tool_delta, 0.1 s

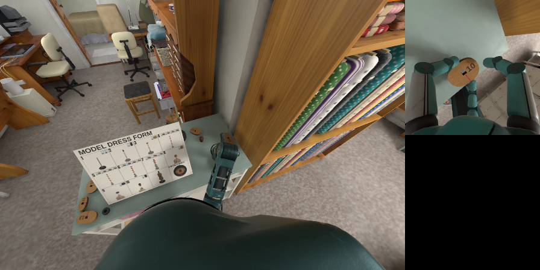R 131 657 337, 39 91 14, 71 -20 -67, 56, tips 0 -38 152, 28 16 151, -33 19 152. Base. Head -24 52. Camera 1492, 0 79 61, 100 0 0

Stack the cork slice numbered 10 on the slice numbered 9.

R504502491500500500485t500504499i500500500m505497499 B500500500
